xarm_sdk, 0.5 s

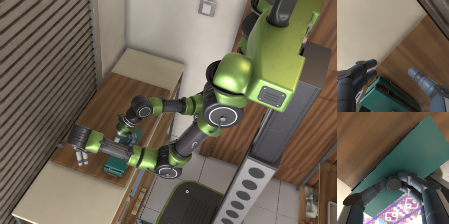R 441 160 937, 2 1 -100, -51 -86 -2, 17, tips 0 -18 145, 12 17 146, -12 17 146. L 560 314 966, 0 0 -100, 71 -70 0, 62, tips 0 40 145, 12 -39 146, -12 -39 147. Base. Camera 6 901 2162, 22 -62 -75, -89 -44 11
right.set_servo_cartesian([441.3, 160.1, 937.1, -179.0, -0.6, -30.5])
right.set_gripper_position(117)
right.move_thumb(0.0, -17.7, 144.5)
right.move_index(11.5, 17.1, 145.9)
right.move_middle(-11.5, 16.6, 146.4)
left.set_servo_cartesian([560.3, 313.8, 965.8, -179.8, -0.1, 45.2])
left.set_gripper_position(416)
left.move_thumb(0.0, 39.7, 145.3)
left.move_index(11.5, -39.2, 146.3)
left.move_middle(-11.5, -39.1, 146.8)
base.move(0.0, 0.0, 0.0)

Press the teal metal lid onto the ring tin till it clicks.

right.set_servo_cartesian([450.0, 165.4, 924.3, -178.5, -0.4, -30.9])
right.set_gripper_position(17)
right.move_thumb(0.0, 1.3, 136.5)
right.move_index(11.5, 1.6, 139.9)
right.move_middle(-11.5, 0.1, 140.4)
left.set_servo_cartesian([560.0, 313.5, 966.1, -179.8, -0.1, 45.2])
left.set_gripper_position(414)
left.move_thumb(0.0, 39.2, 145.3)
left.move_index(11.5, -38.8, 146.2)
left.move_middle(-11.5, -39.5, 146.6)
